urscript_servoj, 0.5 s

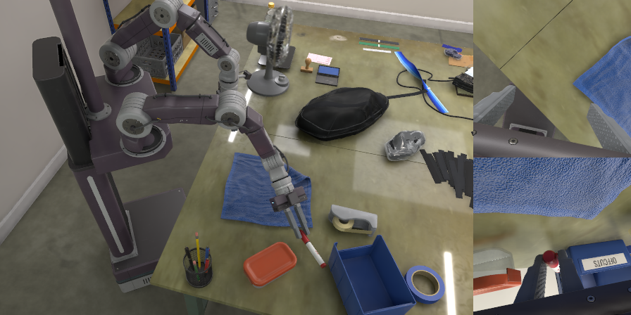R joints 23 76 78 -100 47 -31, 477 -569 50, 10 -82 -56, 99 12 0, 20. L joints -36 42 92 0 46 36, 403 -60 152, 0 0 -100, 0 -100 0, 110. Torso joints 659. Camera 37 -1101 1137, 24 63 -74, 94 -35 1
servoj([0.4030, 1.3297, 1.3675, -1.7506, 0.8161, -0.5361]) # right
rq_move(208) # right
servoj([-0.6257, 0.7392, 1.6012, -0.0006, 0.8018, 0.6268]) # left
rq_move(0) # left
set_torso([0.659])

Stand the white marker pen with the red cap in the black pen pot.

servoj([0.4037, 1.2968, 1.3911, -1.7399, 0.8177, -0.5506]) # right
rq_move(224) # right
